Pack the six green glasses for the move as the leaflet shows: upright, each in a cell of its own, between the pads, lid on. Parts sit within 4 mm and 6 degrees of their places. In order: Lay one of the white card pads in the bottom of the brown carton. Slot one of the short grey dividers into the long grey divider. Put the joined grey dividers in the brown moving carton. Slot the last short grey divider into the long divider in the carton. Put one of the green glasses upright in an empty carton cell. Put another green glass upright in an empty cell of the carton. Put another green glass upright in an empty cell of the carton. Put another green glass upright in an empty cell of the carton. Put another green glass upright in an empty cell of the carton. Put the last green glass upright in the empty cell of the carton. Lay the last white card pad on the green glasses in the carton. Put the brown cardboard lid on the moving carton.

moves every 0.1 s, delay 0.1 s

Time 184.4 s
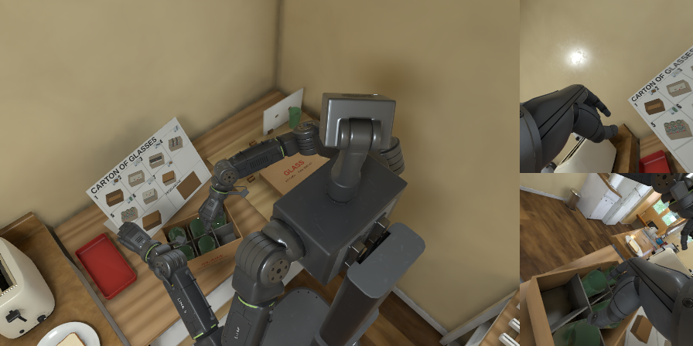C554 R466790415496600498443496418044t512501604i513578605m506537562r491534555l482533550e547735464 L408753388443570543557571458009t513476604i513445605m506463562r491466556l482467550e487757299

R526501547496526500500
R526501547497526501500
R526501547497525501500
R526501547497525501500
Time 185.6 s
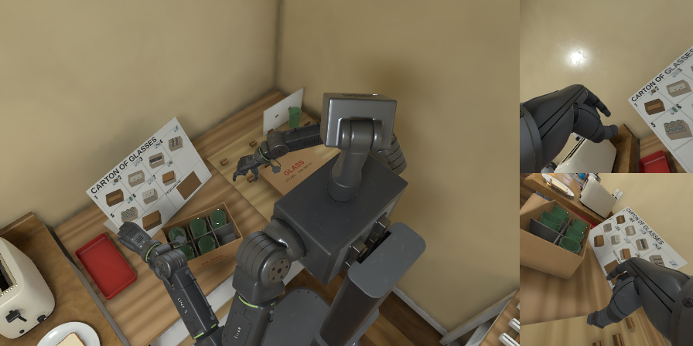C554 R492791463487599492401487496044t512501604i513578605m506537562r491534555l482533550e593734475 L408753388443570543557571458009t513476604i513445605m506463562r491466556l482467550e487757299

R526501546497526501500
R526501546497526501500
R526500546497526501500
R525500546497526501500
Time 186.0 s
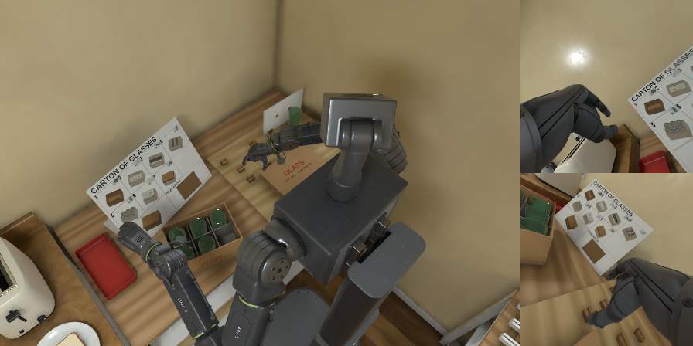C554 R501791478484598493404486526044t512501604i513578605m506537562r491534555l482533550e603734473 L408753388443570543557571458009t513476604i513445605m506463562r491466556l482467550e487757299

R525501546497526501500
R525501546497526501500
R525501546497526501500
R526501546497526501500
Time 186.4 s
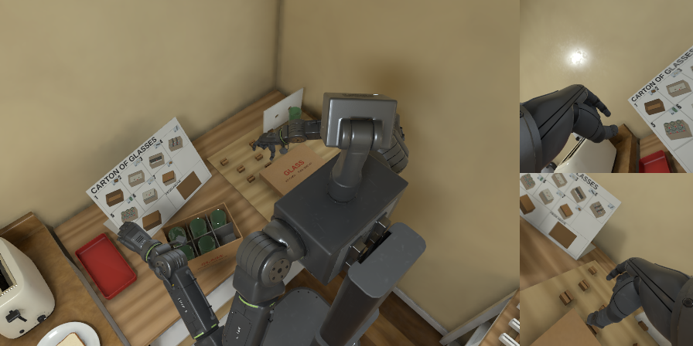C554 R509791494481598494417487554044t512501604i513578605m506537562r491534555l482533550e609733472 L408753388443570543557571458009t513476604i513445605m506463562r491466556l482467550e487757299

R525500545497526501500
R525500546498526501500e504499499
R525500545498526501500
R525500546498526501500
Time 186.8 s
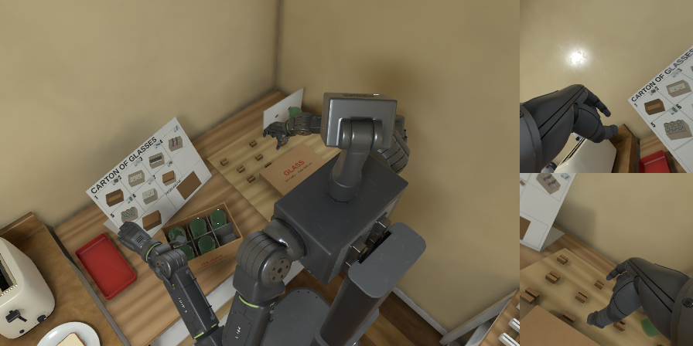C554 R518791510478597496437489577044t512501604i513578605m506537562r491534555l482533550e612733470 L408753388443570543557571458009t513476604i513445605m506463562r491466556l482467550e487757299

R525500546497526501500
R525501545497526501500
R524501545497526501500
R524500545497526501500
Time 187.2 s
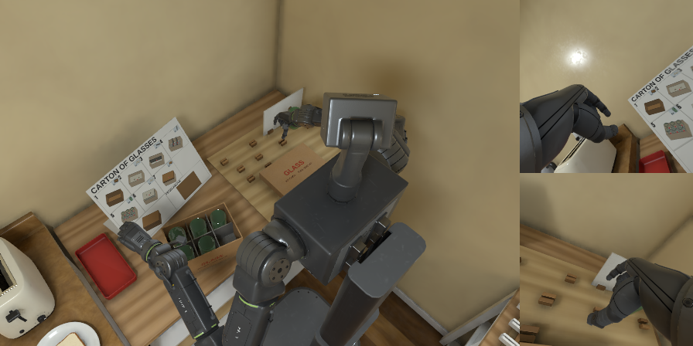C554 R526792526476597500463491593044t512501604i513578605m506537562r491534555l482533550e611734470 L408753388443570543557571458009t513476604i513445605m506463562r491466556l482467550e487757299

R524500545497526501500
R524500545497526500500
R524500545497526500500
R523500544497525500500
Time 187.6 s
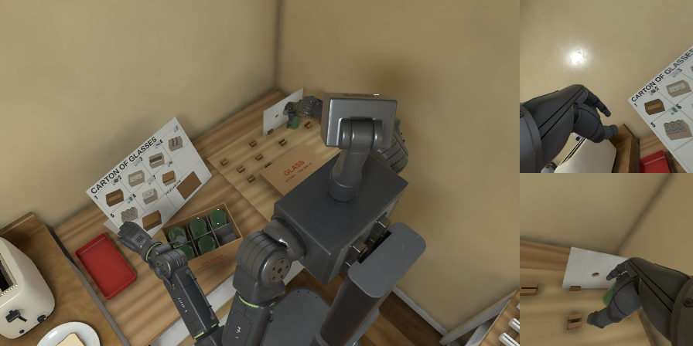C554 R535792542475597503493495600044t512501604i513578605m506537562r491534555l482533550e607735471 L408753388443570543557571458009t513476604i513445605m506463562r491466556l482467550e487757299

R521500540497523501500
R518500534498520500500
R513500526499516500500
R509499517499511500500
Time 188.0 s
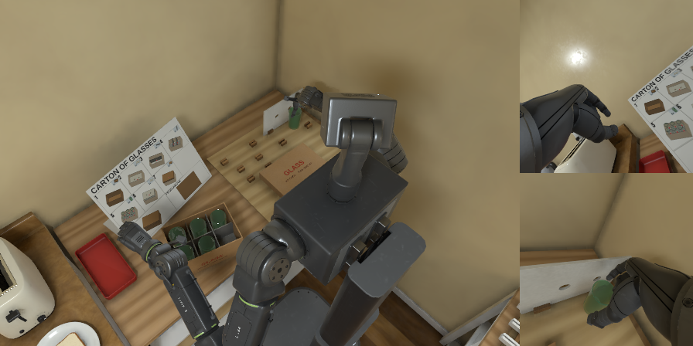C554 R543792556475597506520499598044t512501604i513578605m506537562r491534555l482533550e598735473 L408753388443570542557571458009t513476604i513445605m506463562r491466556l482467550e487757299

R505499509
R502499503500503500500
hold
R500499499
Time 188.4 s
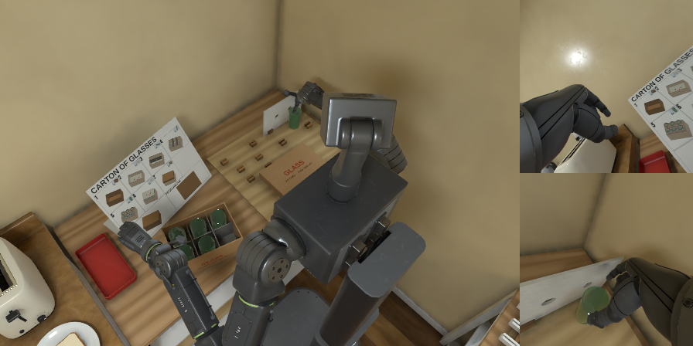C554 R545793561475597507529500596044t512501604i513578605m506537562r491534555l482533550e593735475 L408753388443570543557571458009t513476604i513445605m506463562r491466556l482467550e487757299

hold
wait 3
R499499498
hold
hold
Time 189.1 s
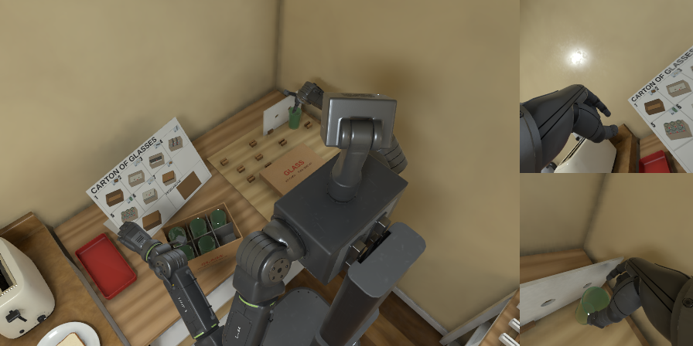C554 R545793561476597508530500595044t512501604i513578605m506537562r491534555l482533550e593735475 L408753388443570543557571458009t513476604i513445605m506463562r491466556l482467550e487757299

hold
hold
R501502499t500496500i500504500
R501506499
R501514499i500503500
